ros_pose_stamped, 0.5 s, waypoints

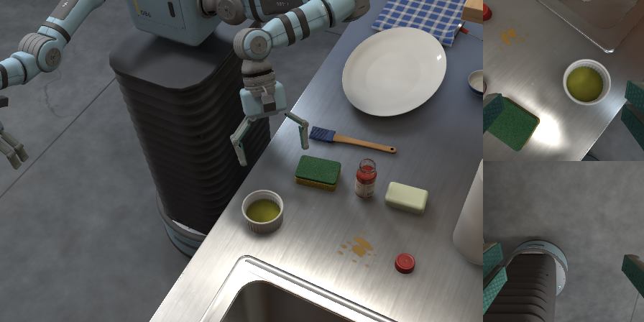R 553 -212 17, 0 0 -100, 0 -100 0, 120. L 362 472 150, 41 37 -84, 67 -75 -1, 120. Camera 984 843 1027, -51 -38 -77, -49 87 -10
right_pose: {position: {x: 0.5526, y: -0.2116, z: 0.0173}, orientation: {x: 1.000, y: 0.000, z: 0.000, w: 0.000}}
right_gripper: {position: 0.1200}
left_pose: {position: {x: 0.3617, y: 0.4721, z: 0.1505}, orientation: {x: -0.896, y: -0.341, z: -0.267, w: 0.104}}
left_gripper: {position: 0.1200}

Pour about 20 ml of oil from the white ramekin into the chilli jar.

right_pose: {position: {x: 0.5527, y: -0.2117, z: 0.0162}, orientation: {x: 1.000, y: 0.000, z: 0.000, w: 0.000}}
left_pose: {position: {x: 0.3993, y: 0.4503, z: 0.1100}, orientation: {x: -0.866, y: -0.321, z: -0.361, w: 0.134}}
